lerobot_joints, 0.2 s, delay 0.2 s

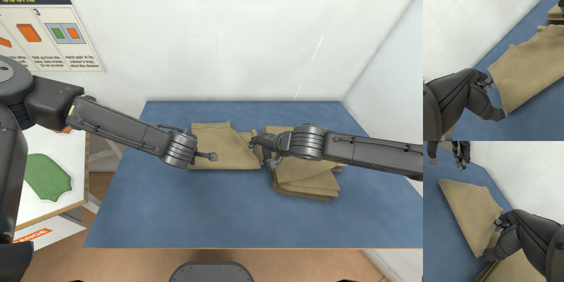R joints 83 63 -97 130 46 -54 54, 462 -159 94, 6 3 -100, 90 44 7, 48, tips 13 10 105, 18 69 105, 3 72 105, -11 71 102, -23 73 92. L joints 107 27 -123 127 45 -73 114, 463 60 94, 7 0 -100, -100 -1 -7, 51, tips 13 -8 105, 18 -70 105, 4 -72 105, -10 -72 102, -22 -70 93. Torso joints 656. Base. Head 0 49. Camera 132 -1 543, 66 0 -75, 0 -100 0
{"right_j1.pos": 82.6, "right_j2.pos": 63.4, "right_j3.pos": -96.8, "right_j4.pos": 130.1, "right_j5.pos": 45.9, "right_j6.pos": -54.0, "right_j7.pos": 54.5, "right_grip.pos": 60, "right_thumb_x.pos": 12.9, "right_thumb_y.pos": 10.2, "right_thumb_z.pos": 104.7, "right_index_x.pos": 17.8, "right_index_y.pos": 69.4, "right_index_z.pos": 105.2, "right_middle_x.pos": 3.3, "right_middle_y.pos": 72.3, "right_middle_z.pos": 105.3, "right_ring_x.pos": -10.6, "right_ring_y.pos": 71.5, "right_ring_z.pos": 101.9, "right_little_x.pos": -23.5, "right_little_y.pos": 73.0, "right_little_z.pos": 92.0, "left_j1.pos": 107.2, "left_j2.pos": 27.3, "left_j3.pos": -122.6, "left_j4.pos": 126.5, "left_j5.pos": 45.0, "left_j6.pos": -72.7, "left_j7.pos": 113.8, "left_grip.pos": 63, "left_thumb_x.pos": 13.1, "left_thumb_y.pos": -7.8, "left_thumb_z.pos": 104.6, "left_index_x.pos": 17.6, "left_index_y.pos": -70.3, "left_index_z.pos": 105.0, "left_middle_x.pos": 3.7, "left_middle_y.pos": -72.2, "left_middle_z.pos": 105.0, "left_ring_x.pos": -10.3, "left_ring_y.pos": -71.6, "left_ring_z.pos": 102.5, "left_little_x.pos": -22.1, "left_little_y.pos": -69.9, "left_little_z.pos": 93.0, "t1.pos": 655.5, "forward.pos": 0.0, "left.pos": 0.0, "turn_left.pos": 0.0, "pan.pos": -0.1, "tilt.pos": 48.6}

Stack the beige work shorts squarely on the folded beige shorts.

{"right_j1.pos": 75.7, "right_j2.pos": 62.3, "right_j3.pos": -98.0, "right_j4.pos": 126.6, "right_j5.pos": 36.2, "right_j6.pos": -47.9, "right_j7.pos": 56.8, "right_grip.pos": 62, "right_thumb_x.pos": 13.0, "right_thumb_y.pos": 8.2, "right_thumb_z.pos": 104.6, "right_index_x.pos": 17.8, "right_index_y.pos": 70.8, "right_index_z.pos": 105.2, "right_middle_x.pos": 3.3, "right_middle_y.pos": 69.9, "right_middle_z.pos": 105.3, "right_ring_x.pos": -10.6, "right_ring_y.pos": 71.5, "right_ring_z.pos": 101.9, "right_little_x.pos": -23.4, "right_little_y.pos": 72.6, "right_little_z.pos": 92.2, "left_j1.pos": 100.5, "left_j2.pos": 24.2, "left_j3.pos": -125.0, "left_j4.pos": 122.8, "left_j5.pos": 36.1, "left_j6.pos": -73.8, "left_j7.pos": 117.9, "left_grip.pos": 62, "left_thumb_x.pos": 12.7, "left_thumb_y.pos": -7.8, "left_thumb_z.pos": 104.6, "left_index_x.pos": 17.6, "left_index_y.pos": -70.1, "left_index_z.pos": 105.0, "left_middle_x.pos": 3.7, "left_middle_y.pos": -71.0, "left_middle_z.pos": 105.3, "left_ring_x.pos": -10.4, "left_ring_y.pos": -71.2, "left_ring_z.pos": 102.5, "left_little_x.pos": -22.7, "left_little_y.pos": -73.2, "left_little_z.pos": 91.5, "t1.pos": 655.1, "forward.pos": -0.1, "left.pos": 0.0, "turn_left.pos": 0.0, "pan.pos": -0.1, "tilt.pos": 48.6}
